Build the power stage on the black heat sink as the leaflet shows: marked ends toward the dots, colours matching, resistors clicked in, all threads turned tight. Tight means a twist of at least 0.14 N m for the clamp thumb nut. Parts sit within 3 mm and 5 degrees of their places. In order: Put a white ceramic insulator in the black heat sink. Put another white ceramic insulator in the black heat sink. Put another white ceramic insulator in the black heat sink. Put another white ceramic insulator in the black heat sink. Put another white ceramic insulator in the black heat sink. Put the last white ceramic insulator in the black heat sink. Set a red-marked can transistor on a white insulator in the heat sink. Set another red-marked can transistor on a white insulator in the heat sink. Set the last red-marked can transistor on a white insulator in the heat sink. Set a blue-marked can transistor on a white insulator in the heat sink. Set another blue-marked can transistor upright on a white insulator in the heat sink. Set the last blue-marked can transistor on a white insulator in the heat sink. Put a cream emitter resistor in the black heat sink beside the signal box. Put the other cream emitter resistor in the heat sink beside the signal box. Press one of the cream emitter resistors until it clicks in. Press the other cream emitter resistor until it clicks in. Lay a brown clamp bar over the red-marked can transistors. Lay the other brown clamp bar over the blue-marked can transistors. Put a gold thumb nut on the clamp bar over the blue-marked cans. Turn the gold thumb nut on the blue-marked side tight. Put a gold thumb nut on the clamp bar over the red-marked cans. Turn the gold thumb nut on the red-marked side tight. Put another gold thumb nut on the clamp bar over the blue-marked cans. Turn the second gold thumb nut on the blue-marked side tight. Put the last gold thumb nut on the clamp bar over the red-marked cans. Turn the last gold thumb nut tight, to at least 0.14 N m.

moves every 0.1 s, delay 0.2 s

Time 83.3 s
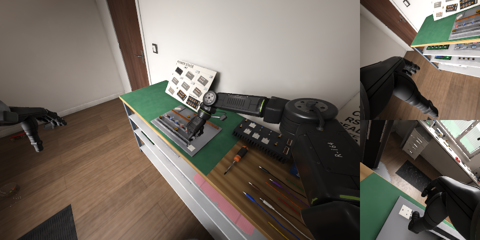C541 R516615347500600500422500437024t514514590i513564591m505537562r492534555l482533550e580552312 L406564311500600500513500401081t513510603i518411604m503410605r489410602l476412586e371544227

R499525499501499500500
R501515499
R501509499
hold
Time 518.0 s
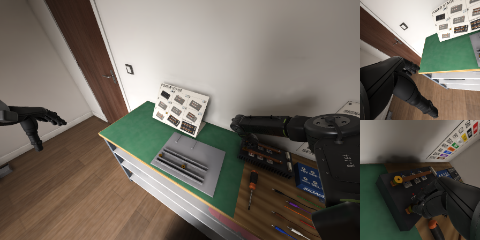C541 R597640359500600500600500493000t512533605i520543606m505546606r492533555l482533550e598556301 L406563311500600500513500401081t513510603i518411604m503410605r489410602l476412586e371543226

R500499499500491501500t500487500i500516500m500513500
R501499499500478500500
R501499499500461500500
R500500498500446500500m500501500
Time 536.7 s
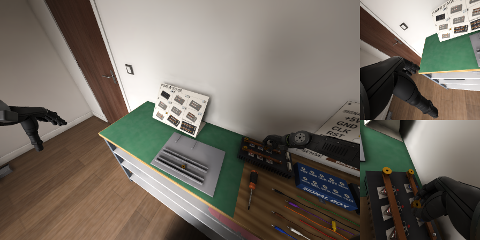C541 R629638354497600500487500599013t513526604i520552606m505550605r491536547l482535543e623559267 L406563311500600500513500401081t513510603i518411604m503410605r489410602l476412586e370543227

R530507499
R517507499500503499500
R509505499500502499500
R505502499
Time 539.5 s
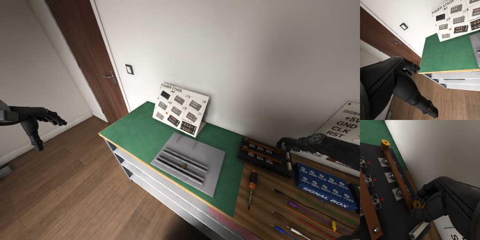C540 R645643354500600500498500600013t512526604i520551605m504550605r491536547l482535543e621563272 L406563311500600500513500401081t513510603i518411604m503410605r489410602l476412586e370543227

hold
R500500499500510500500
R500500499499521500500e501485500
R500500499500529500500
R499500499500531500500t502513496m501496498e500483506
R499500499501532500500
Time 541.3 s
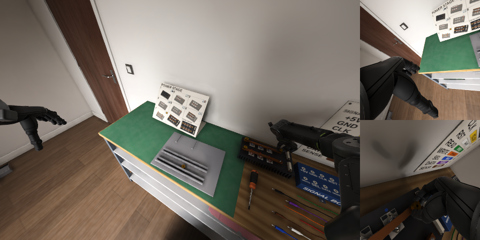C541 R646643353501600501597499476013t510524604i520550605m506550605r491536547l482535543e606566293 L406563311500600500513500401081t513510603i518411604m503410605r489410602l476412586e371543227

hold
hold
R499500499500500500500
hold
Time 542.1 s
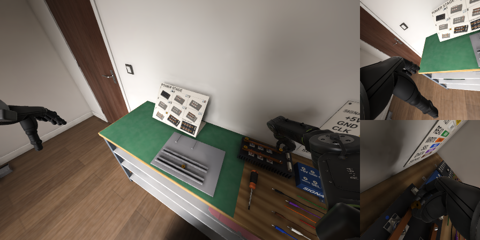C540 R645643353501600501593499463013t512526604i520551605m506551605r491536547l482535543e603567295 L406563311500600500513500401081t513510603i518411604m503410605r489410602l476412586e371543227

R499500499500485501500t500499500e512490491
R500500499500472501500t500498500i500502500m500502500
R500500499499455500500t500498500i500502500m500502500
R499500498499442500500t500497500i500503500m500503500
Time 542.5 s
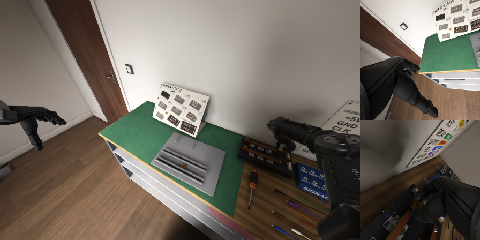C541 R645643353501600501597499477017t511523604i521553605m506553606r491536547l482535543e607564292 L406563311500600500513499401081t513510603i518411604m503410605r489410602l476412586e371543227

R499500498500433501500t500496500i500503500m500503500
R498499497500431501500
R499499497501435501500t501500500i500503500m500503500r500500501l500500501e521493464
R499499498501441500500r500498505l500499503
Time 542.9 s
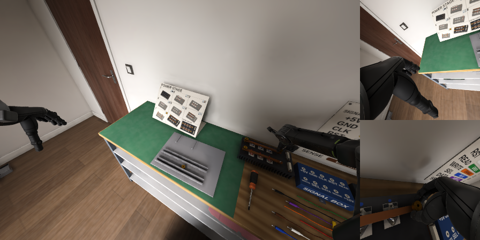C541 R645644353500600500588500547024t511520604i521556605m506556606r491536547l482535543e618560278 L406563311500600500513500401081t513510603i518411604m503410605r489410602l476412586e370543227

R499499498501447500500r500499504
R500499499501454500500i499500500r500499506l501498505
R502498500501460500500l500500503
R503497500502464500500r500499504l500500501
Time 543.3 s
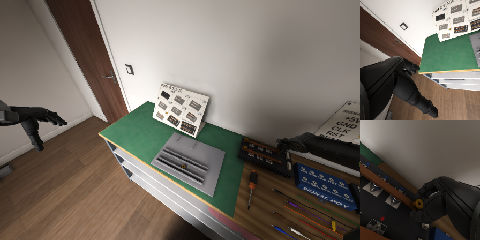C541 R644644353499600499542502591025t512521604i520558605m506558606r491534551l482534546e621559271 L406564311500600499513499401081t513510603i518411604m503410605r489410602l476412586e370543227

R502497500502464500500r500500502l500500501e498519500
R500498500501457500500
R500498500501450500500
R498499500502456501500l501500501
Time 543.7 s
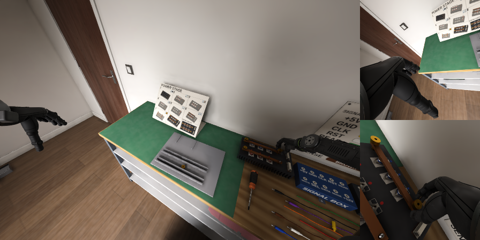C540 R645644353500600498501502600025t512521604i520558605m506558606r491534555l482533549e621564271 L406563311500600500513500401081t513510603i518411604m503410605r489410602l476412586e370543227

R497499500503472501500
hold
Rl500499501
hold
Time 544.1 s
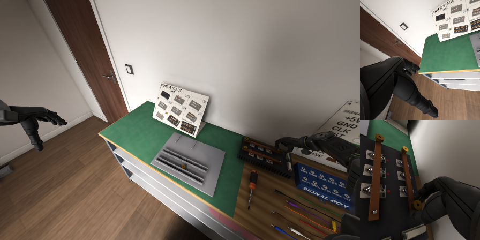C541 R645644353499600500463500593025t512521604i520558605m506558606r491534555l482533549e615571278 L406563311500600499513499401081t513510603i518411604m503410605r489410602l476412586e370543226

hold
Rt501503500i500496500m500496500
Rt501504500i500495500m500494500
Ri500495500m500494500
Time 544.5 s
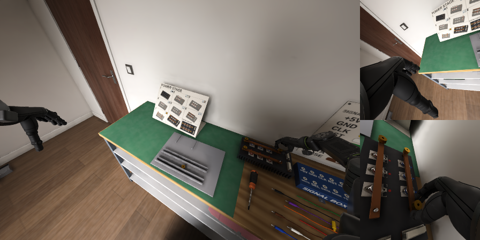C540 R645644353499600500462500592024t512521604i520557605m506558606r491534555l482533550e615572278 L406563311500600500513500401081t513510603i518411604m503410605r489410602l476412586e370543227

Rt500504501i500494500m500494500
Rt500499500i500494499m500494499
Rt500502499i500498499m500498499
Rt501508497i499497498m499496497r500500499l501501499
Rt502514496i499495498m499495497r500500497l501500498
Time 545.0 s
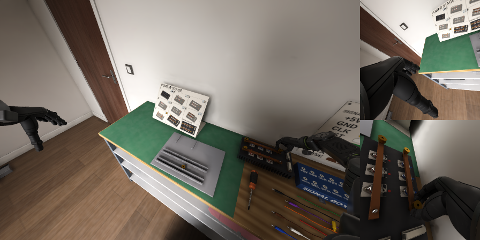C541 R645644353499600500462500593016t512523604i520551605m506552606r491534555l482533550e615572278 L406563311500600500513499401081t513510603i518411604m503410605r489410602l476412586e370543226

R500498498500504500500m499494497
R500498499500520500500i499494498l501500498
R500499499499538499500t501512497i499493498m500494498r500500498l501500498
R499499498500546500500r500500498
R499498498502544500500r500500498l500500498
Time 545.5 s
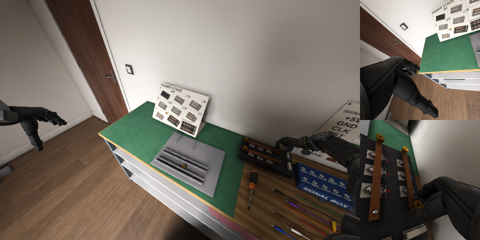C541 R645644353500600499474501596013t513525604i520552605m505551605r491534553l483533548e619568273 L406563311500600500513500401081t513510603i518411604m503410605r489410602l476412586e370543226

R498499499502541500500
R498499499502539500500i498491497r500500498l500500498
R499499499501541500500
R499498500501544500500
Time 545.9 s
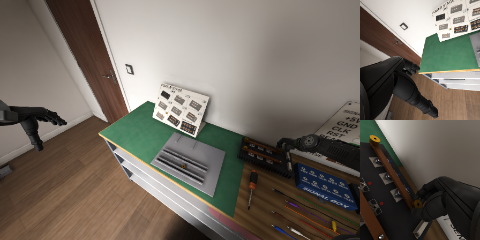C541 R645644353500600499525501597013t512526604i521552605m505552605r492534551l482533546e622561269 L406563311500600500513500401081t513510603i518411604m503410605r489410602l476412586e370543227

R500498500501549499500t503510497m500492497r500501498l500501499
R500498500501556498500
R500498500501563498500
R500498500500566498500
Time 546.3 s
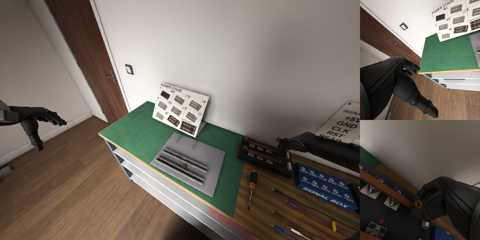C541 R644644353498600500569501572013t512526604i521552605m505552605r492534549l482533544e620562272 L406563311500600500513500401081t513510603i518411604m503410605r489410602l476412586e370543227

R499498500500568499500
R499498500499568499500t503513496i498493498m500495498r500501499l500501499
R498498499499558500500
R497498499499537500500i499495498m500496498
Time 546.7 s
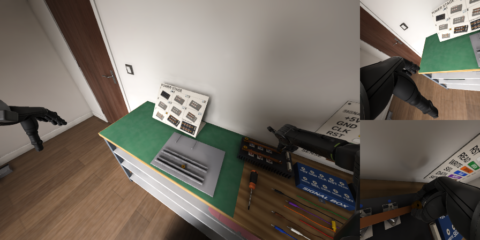C540 R645644354500600501600500505013t512524604i520550605m505550605r492535548l482534544e611567286 L406563311500600500513500401081t513510603i518411604m503410605r489410602l476412586e370543227

R497499498499518500500
hold
hold
hold
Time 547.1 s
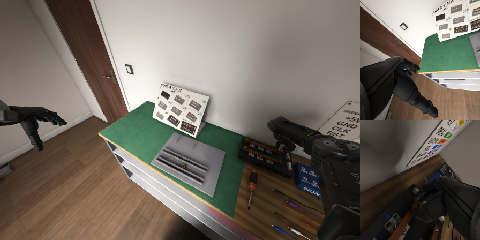C541 R645644354500600501593500464014t511525604i520551605m505552606r492535547l482535543e604570294 L406563311500600500513500401081t513510603i518411604m503410605r489410602l476412586e370543226

R499498499500499500500t503510497i499494498
R499498499500496500500t501503499i499498499m500498499
R499498499500486500500t500499500i499500500m500501500
R499498499500473500500t500499500i500501500
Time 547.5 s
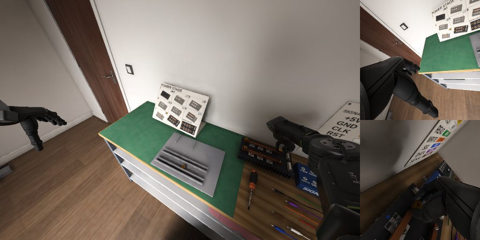C541 R645644354501600500593500464014t512526604i520552605m505552606r492535547l482535543e604570293 L406563311500600500513500401081t513510603i518411604m503410605r489410602l476412586e370543227

R500499499500455500500t500498500i500501500m500502500e532482467
R500499498500442500500t500497500i500502500m500502500
R499500497500433501500t500496500i500504500m500503499
R499500497500431501500
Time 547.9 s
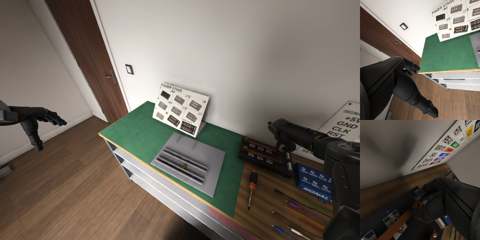C541 R645643354501600500600499499018t512523604i520553605m505554606r492535547l482535543e613565284 L406563311500600500513499401081t513510603i518411604m503410605r489410602l476412586e370543226

R499500497500435501500m500503500r500500501l500500501
R499499497500440500500t501500500i500502500r500500503l500500502
R500499498501446500500r500499503l500499502
R501498498501453500500r500499505l501498505
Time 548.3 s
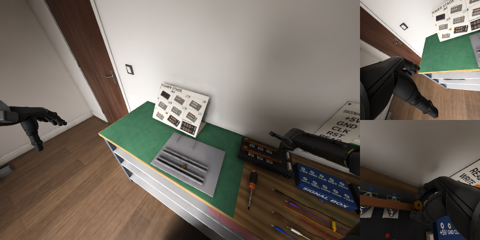C540 R644644354499600499572501569025t511520604i520557605m505558605r492535548l482535543e621562271 L406563311500600500513500401081t513510603i518411604m503410605r489410602l476412586e370543227

R503498499502459500500l500499503
R503497500502462500500r500500503
R502498500501460500500r500500502l500500501
R501498500501454500500l500500501
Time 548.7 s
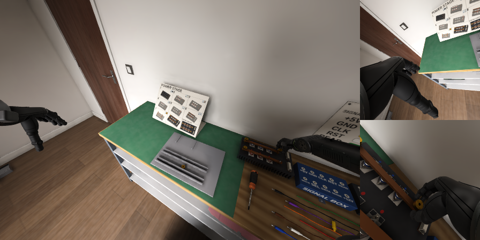C541 R644644353499600499525501597025t512521604i520558605m505558606r492534553l482533547e622563269 L406564311500600500513499401081t513510603i518411604m503410605r489410602l476412586e370543227

R499498500502450500500r500499502l501499502
R498498500503460501500l500500501
Rl500500501
Rl500500501
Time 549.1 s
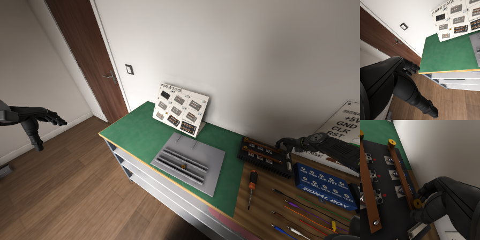C540 R645644353500600499474501597025t512521604i520558605m505558606r492534555l482533549e617571276 L406563311500600500513500401081t513510603i518411604m503410605r489410602l476412586e370543227

R499499498
R499499498500499500500
hold
hold
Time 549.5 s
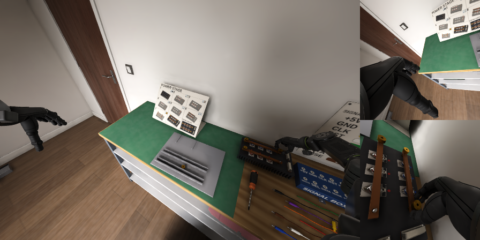C541 R645644353499600500462499593025t512521604i520558605m505558606r492533555l482533550e615573278 L406563311500600500513500401081t513510603i518411604m503410605r489410602l476412586e370543227

hold
Rt500504500i500495500m500494499
hold
Ri500495500m500495500
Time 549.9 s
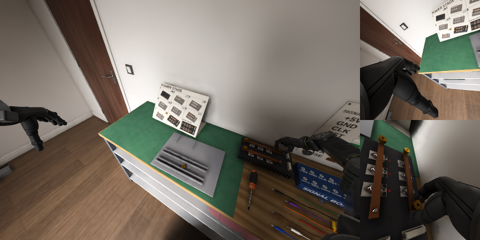C541 R645644353499600500462499592025t512521604i520558605m505558606r492533555l482533550e615573278 L406564311500600500513499401081t513510603i518411604m503410605r489410602l476412586e370543227

Rt500503500i500495500m500496500
Rt500503500i500495500m500496500
Rt500501500i500499500m500499500
Rt501506498i499497498m500498498r500501499l500500499
Rt501512497i499495498m500496498r500500497l501500498
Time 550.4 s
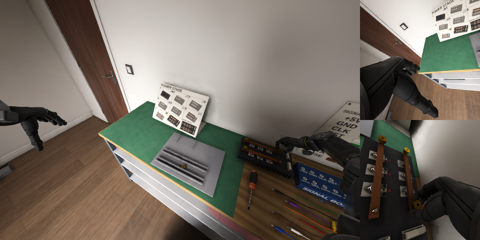C541 R645644353499600500462499592016t512524604i520552606m505552606r492533555l482533550e615573278 L406564311500600500513500401081t513510603i518411604m503410605r489410602l476412586e370543227

R500499499500509499500t502513496m500495497
R500499499499526499500i499493498m500494498l501501498
R499499499500542499500i498492498m500494498r500500498l501500498
R499499498501546500500r500500498
R498499499502544500500t501511497r500500498l500500498
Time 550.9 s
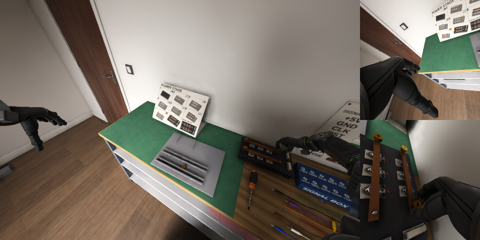C541 R645644353500600498478502597013t513526604i521552605m505551605r492533553l483533548e619568272 L406563311500600500513500401081t513510603i518411604m503410605r489410602l476412586e370543227

R498499499502541501500
R498499499502541501500r500500498l500500498
R498499500501544500500
R499499500501547499500
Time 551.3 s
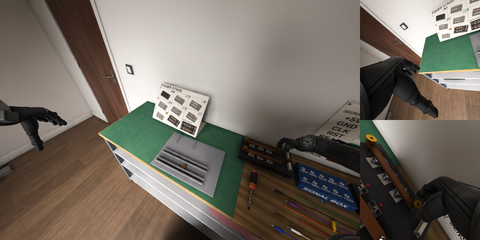C541 R645644353500600499529501596013t512526604i520552606m505551605r492533550l482533546e622562268 L406564311500600499513499401081t513510603i518411604m503410605r489410602l476412586e370543227

R500499500501554499500m500492497r499501498l500501499
R500498500501560498500
R500498500500565498500
R500498500500567498500
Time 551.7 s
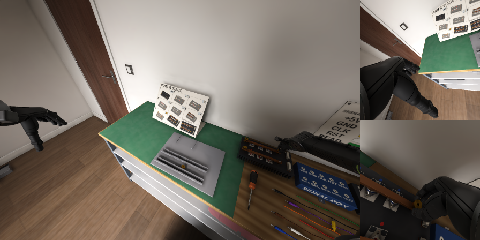C540 R644644353498600500575501566013t511526604i520552606m505552605r492534548l482534544e620564273 L406563311500600500513500401081t513510603i518411604m503410605r489410602l476412586e370543227

R499499500500568499500t504512497m500494498r500501499l500501499
R499499500499565499500e452519555
R497499499499548500500t505514496i499495498m500496498
R497498500499527500500
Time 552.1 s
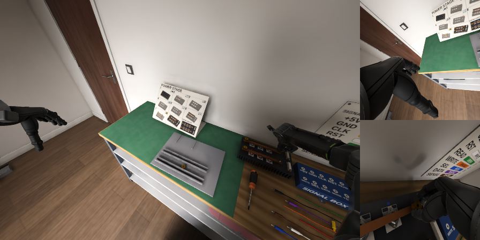C540 R645644354500600501600500496014t511524604i519550605m505550605r491534547l482535543e610569288 L406563311500600500513500401081t513510603i518411604m503410605r489410602l476412586e370543227

hold
Rm499493497r500501500
hold
R499499499
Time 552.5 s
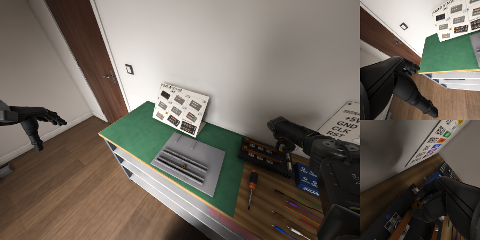C541 R645644354500600500593500464014t511525604i520551605m506552605r492535547l482535543e604571293 L406563311500600500513500401081t513510603i518411604m503410605r489410602l476412586e370543227

Rt503507499i500496499m500496499
R499499499500499500500t500501500i500499500m501500500
R499499499500493500500t500499500i500501500m501501500r500499500
R499499499500481500500t500498500i499501500m500502500
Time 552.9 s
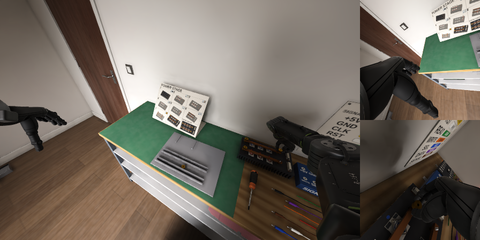C541 R645644354501600500593499464014t511525604i520552606m505552606r492536547l482535543e604571294 L406563311500600500513500401081t513510603i518411604m503410605r489410602l476412586e370543227

R499499499500466501500t500498500i500502500m500502500
R500499499500449501500t500497500i500502500m500502500
R500499498500438501500i500503500m500503500
R499499497500431500500i500504500m500503500r500500501l500500501
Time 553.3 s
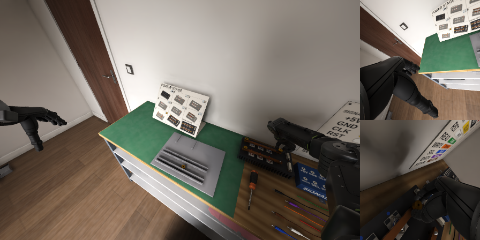C541 R645644354501600501599500489019t511523604i520554606m505555606r492535547l482535543e612568285 L406563311500600499513499401081t513510603i518411604m503410605r489410602l476412586e370543226

R499499497500432500500t501499500r500498502l500499503
R499499497500436500500m500501499r500499505
R499499498500441501500l501498504
R501499498501448500500t501500500r500500503l500500503
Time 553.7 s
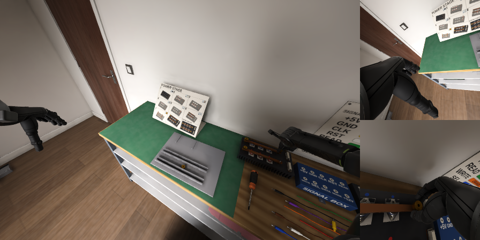C540 R644644354500600500579501561025t511521604i520558606m505558606r492534549l482534545e621564272 L406563311500600500513500401081t513510603i518411604m503410605r489410602l476412586e370543227

R502498499502455500500r500500502
R503497500502460499500r500500502l500500501
R503497500501461500500l500500501
R502498501501456500500r500501502l501499502
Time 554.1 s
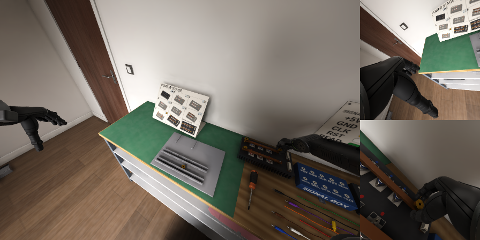C541 R644644353499600499530502595025t512521604i520558606m505558605r492533553l482534548e622564268 L406563311500600499513499401081t513510603i518411604m503410605r489410602l476412586e370543227

R500498501501449500500r500500501l500500501
R498498500503454501500r500500501
R497499499503470501500r500500501l500500501
hold
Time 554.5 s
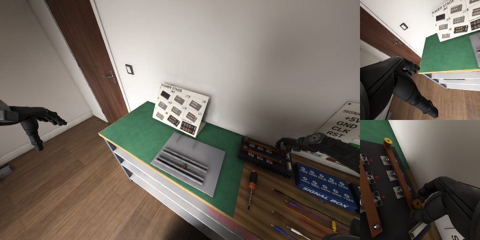C540 R645644354500600498480502598025t512521604i520558606m505558605r492534555l482533549e617571275 L406563311500600500513500401081t513510603i518411604m503410605r489410602l476412586e370543227

hold
hold
hold
Rt500502500i500495499m500498500
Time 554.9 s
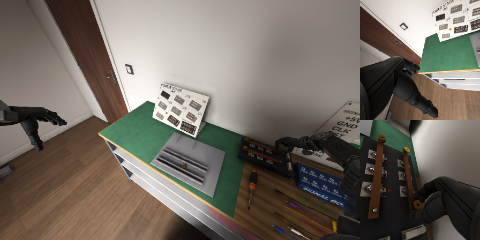C541 R645644353499600500462500592025t512521604i520558606m505558605r492534556l482533550e615573278 L406563311500600500513500401081t513510603i518411604m503410605r489410602l476412586e370543227

Rt500505500i500493499m500496500
Rm500496500
Rt500504500i500495500m500496500
Rt500499500i500501500m500496500
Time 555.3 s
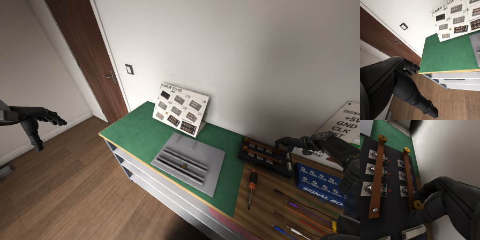C541 R645644353500600500462500592019t512523604i520553605m505556605r492534556l482533550e615573278 L406563311500600500513500401081t513510603i518411604m503410605r489410602l476412586e370543227

Rm500496500
Rm500498500
Rt501506498i500496499m500499499r500500499l500500499
Rt501510498i500494499m500498499r500500497l500500498
Rt501508499i500496500l501500498
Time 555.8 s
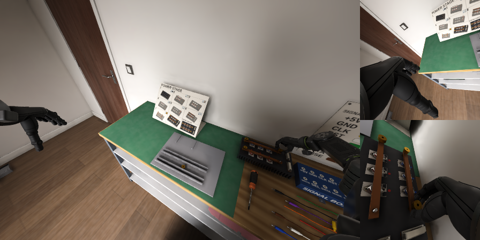C541 R645644353500600500462500592017t512523604i520553605m505552605r492534555l482533550e615573278 L406563311500600500513500401081t513510603i518411604m503410605r489410602l476412586e370543227

R499499499500503500500t501508499m500497499l501500498
R500499499500519500500t501509498i499495499m500496498r500500498l501500498
R500499499499537500500r500500498
R500499499500546500500i499495498r500500498l500500498
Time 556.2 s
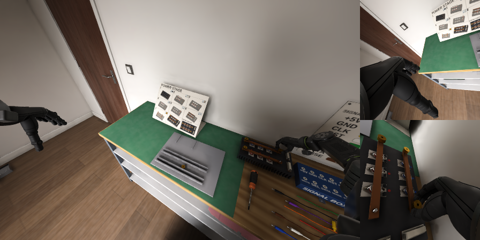C541 R645644354500600500468500595015t512525605i520552606m505552605r492534552l482533548e617572276 L406563311500600500513500401081t513510603i518411604m503410605r489410602l476412586e370543227

R499499499501545500500t501510497r500500498l500500498
R498499499502542500500t501511496i498494497m499495498r500500498
R498499499502541501500t501513496i498493498m499494498r500500498l500500498
R499499500502543500500r500501498
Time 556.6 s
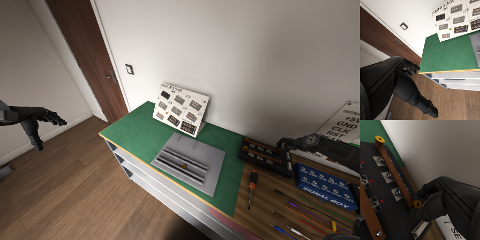C540 R645644353500600498519502598014t512526604i520552605m505552605r492534550l482533545e622565269 L406563311500600500513500401081t513510603i518411604m503410605r489410602l476412586e370543227

R500498500502547500500t502512497l500501498
R500498500501553499500t503511497m500493497
R500498500501559498500
R501498500501564498500i499492497m500492497r499501499l500501499
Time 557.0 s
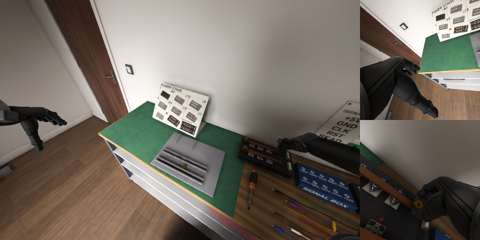C541 R644644353498600500565501576014t512527604i520552605m505553605r492534548l482534543e621564270 L406563311500600500513500401081t513510603i518411604m503410605r489410602l476412586e370543227

R500498500500567498500e474515541
R500498500500568499500
R499498500499568499500t502513496i499495498m500494498r500501499
R498498499499555500500
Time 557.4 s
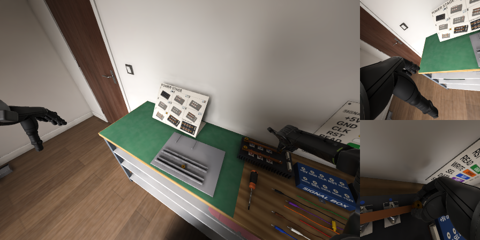C540 R645643354500600501599500511013t512525604i520550605m505552605r491535547l482535543e614568281 L406563311500600500513500401081t513510603i518411604m503410605r489410602l476412586e370543227

R497498498499534500500
R497499497
hold
Ri499496499m499492496
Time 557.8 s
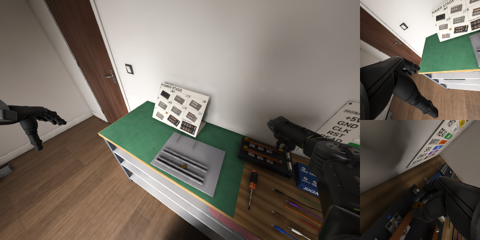C541 R645643354501600501593500464013t511526604i520549604m505553606r492536547l482535542e604572292 L406563311500600500513499401081t513510603i518411604m503410605r489410602l476412586e370543226

hold
Rt502508498i499497499m500494498
R498499498500499500500t500502500i500499500m501498500
R499499498500495500500t499499500i500500499m501501500
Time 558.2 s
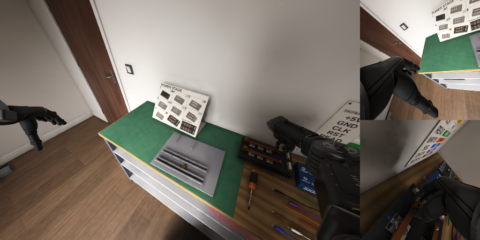C541 R645643354501600500593499463013t513527604i520550605m505553605r492536547l482535542e603573293 L406563311500600500513500401081t513510603i518411604m503410605r489410602l476412586e370543226

R499499498500484500500t499498500i500501500m500501500
R499499498500470501500t499498500i500501500m500502500e525487477
R500499498500454501500t500497500i500502500m500502500
R500499497500441501500t500497500i500503500m500503500
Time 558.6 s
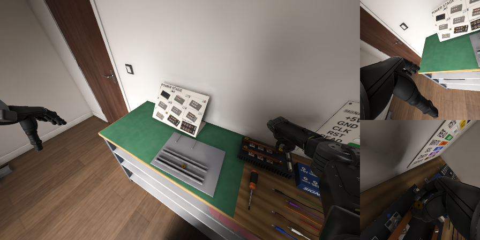C541 R645643354501600500598499479017t512524604i520552605m505555606r492536547l482535542e608571289 L406563311500600499513499401081t513510603i518411604m503410605r489410602l476412586e370543226

R500500497500433500500
R499499497500431500500
R499499498500434500500i500502500r500500501l500499501
R499499498500439501500m500500499r500498505l500498504
